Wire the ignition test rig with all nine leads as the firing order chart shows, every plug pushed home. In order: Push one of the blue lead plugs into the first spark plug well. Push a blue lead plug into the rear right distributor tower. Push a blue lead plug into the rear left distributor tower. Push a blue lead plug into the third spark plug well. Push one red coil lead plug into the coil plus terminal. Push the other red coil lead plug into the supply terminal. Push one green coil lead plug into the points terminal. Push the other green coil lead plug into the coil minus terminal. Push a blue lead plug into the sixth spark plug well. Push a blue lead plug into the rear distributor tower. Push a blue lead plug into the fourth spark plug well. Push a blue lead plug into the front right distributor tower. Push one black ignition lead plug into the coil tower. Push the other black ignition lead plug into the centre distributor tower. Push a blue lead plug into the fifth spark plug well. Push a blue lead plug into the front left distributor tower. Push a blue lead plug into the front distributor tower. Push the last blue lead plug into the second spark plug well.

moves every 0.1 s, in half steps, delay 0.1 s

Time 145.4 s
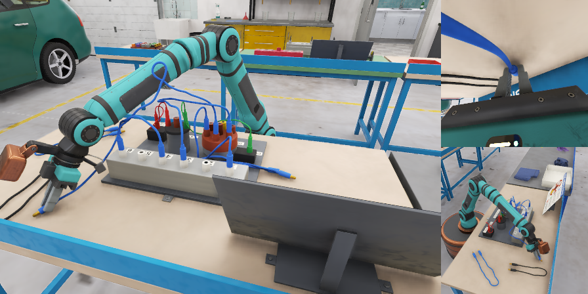C530 R384620382457581460568500427015

R500402500
R503372503
R502344501
R503334500
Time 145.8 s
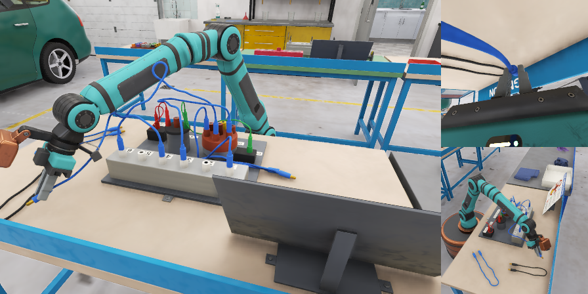C530 R384607382457581460568500427015

R500332500
R502330501500502500500
R509332508500506500500
R520334517503512497500
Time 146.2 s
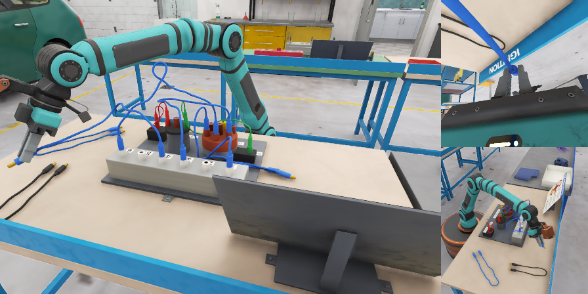C530 R384578382457581461568500427015

R540346537505524494500
R562362556509536487500
R587396580511550481500
R605428598514562475500
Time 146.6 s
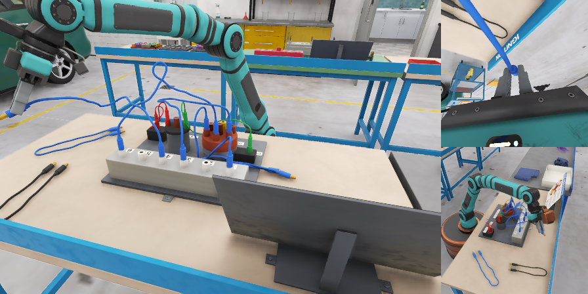C530 R389551386456584468558499419015

R616462610514570472500
R622484613512572471500
R623498614509572468500
R625500613504570464500
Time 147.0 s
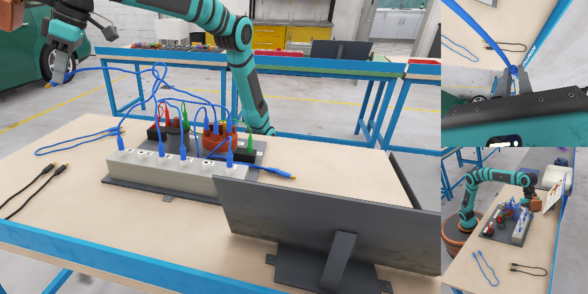C530 R408541404462592490522499403015

R622502610501568462500
R620502609496568459500
R618502605491566458500
R617500603487566457500
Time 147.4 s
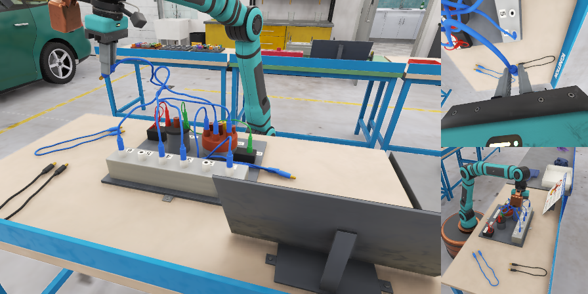C530 R432542426485599503475499403015

R615500599483562456500
R612502597477562456500
R610502592471560457500
R608502593467560461500
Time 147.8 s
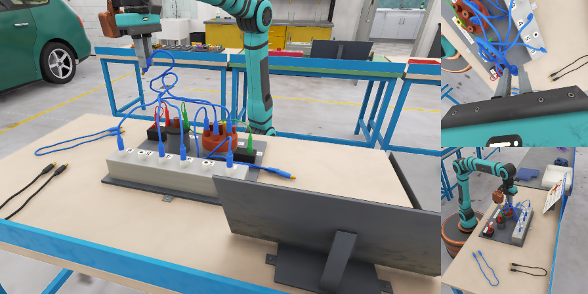C530 R452542443510599492440499420015

R607504590463558463500
R609512585461558469500
R609534573458558472500
R606560557459556478500
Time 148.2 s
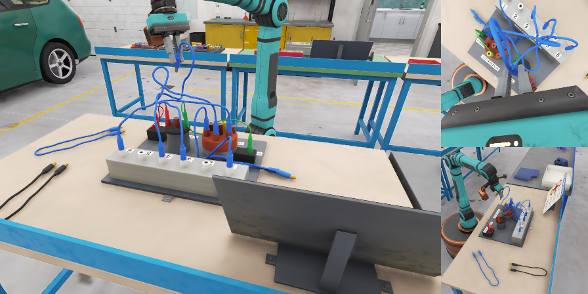C530 R471544458523590463415500447015

R591596529465546483500
R575622501474534488500
R551638475484520494500
R533634462
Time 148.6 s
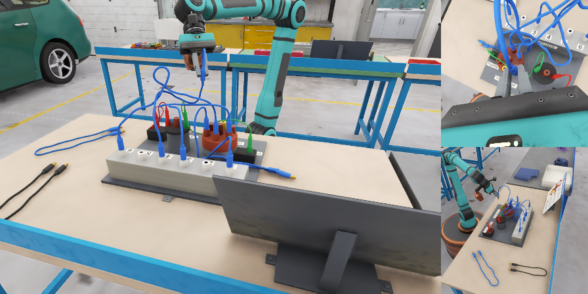C530 R485558462519578441404501470015

R517610462
R510580469
R506542484
R504516495
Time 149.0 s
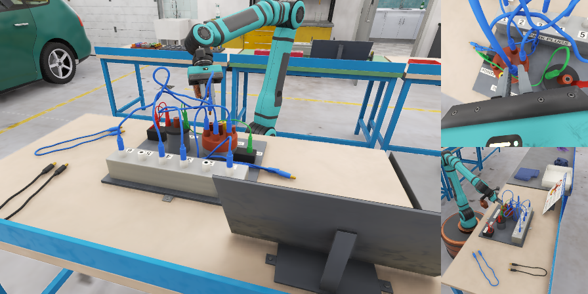C530 R490579456517576438403501474015

hold
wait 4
R499498502
hold
hold
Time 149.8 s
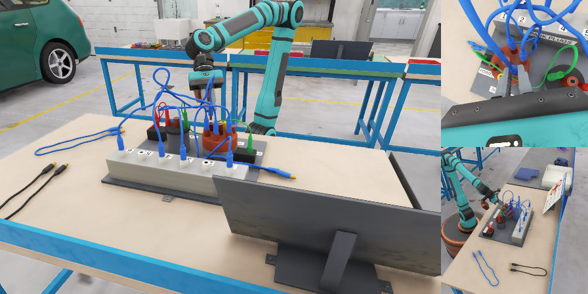C530 R490581455517576438403501474015

hold
R500502503498502499500
R500508503
R502514501497502500500
R502516501
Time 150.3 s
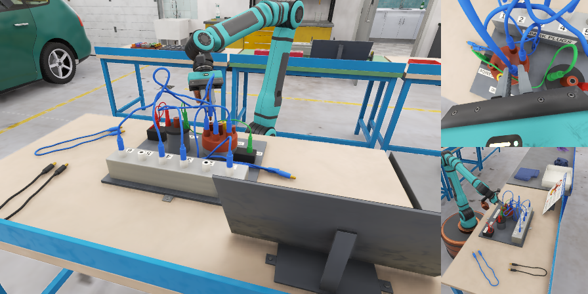C530 R490582455517576437403501475015

R502518501
R500518503
R502514501
hold
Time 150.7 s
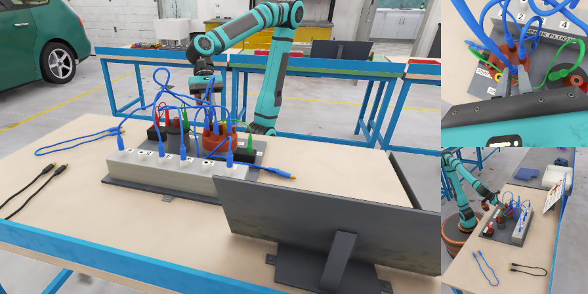C530 R490586455517575436403500475015

hold
R500516500503500500500
R500528500504500501500
R500540500507500501500
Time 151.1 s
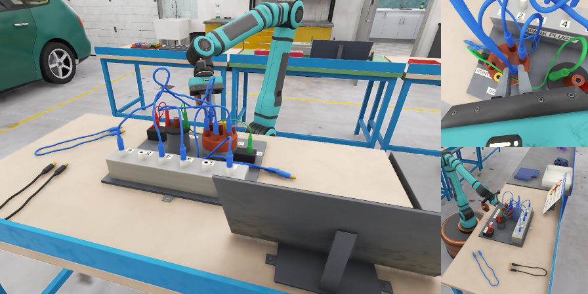C530 R490587455517575436403500475015

R500540500
R501540498507500501500
R500530500
R500518500506500500500
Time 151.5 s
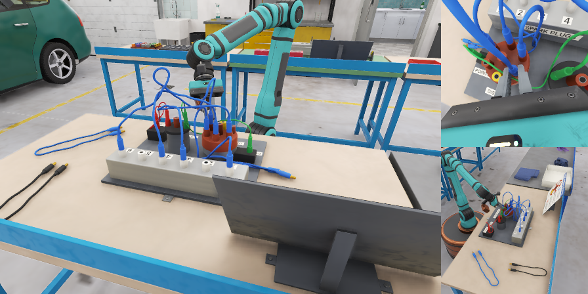C530 R490589455517575436403501475015

R502506501503500500500
R502500501
R502496501
R502494501
R500494503500500500500
hold
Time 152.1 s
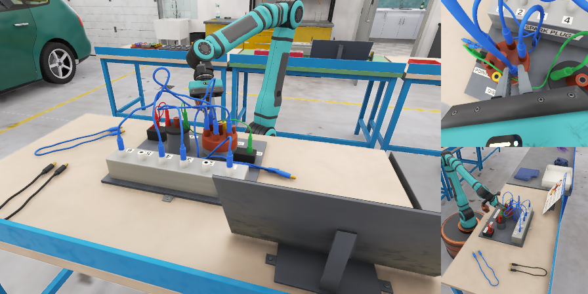C530 R490589455517576437403501475015

hold
hold
R500494503500500500510
R500494503500500500508
hold
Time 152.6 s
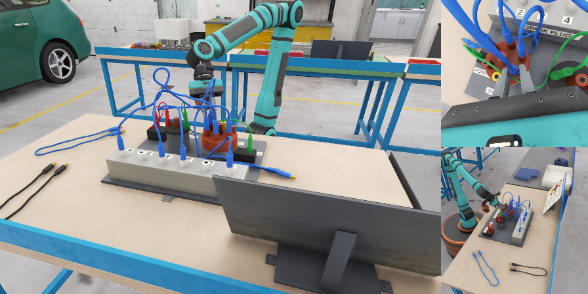C530 R490589455517576437403501475024

hold
R499490507
R496474520
R489448543
R485420566
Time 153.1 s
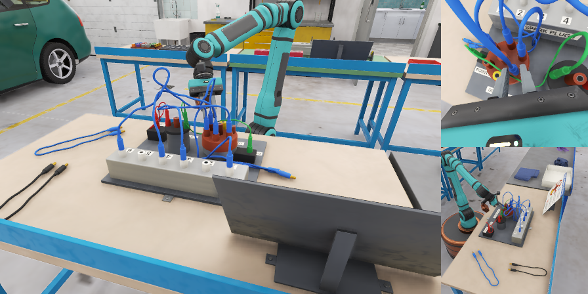C530 R489586457517576437403501475023

R479396582
R477380588
R457390566509500502507
R422416520522504505500
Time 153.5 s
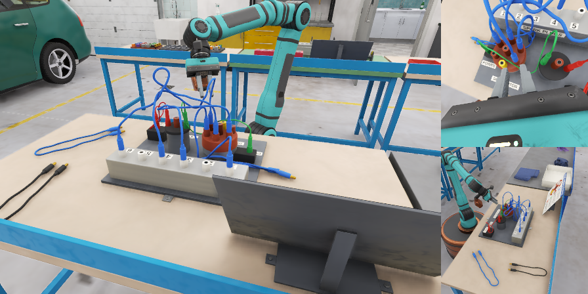C530 R485568471517576437403501475023

R386450473535506509500
R361478447543508511500
R353496437546508511500
R351504437547508509500
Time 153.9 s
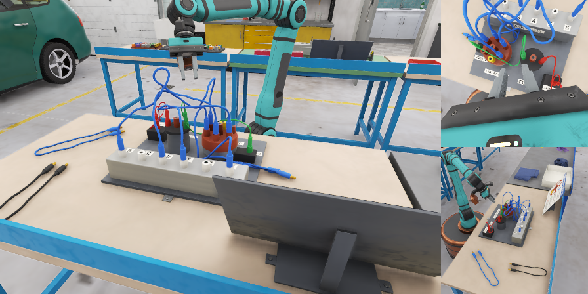C530 R466559467510588454402500479030

R355512439547508509500
R355518441547508509500
R359530440547508509500
R361540441547508509500
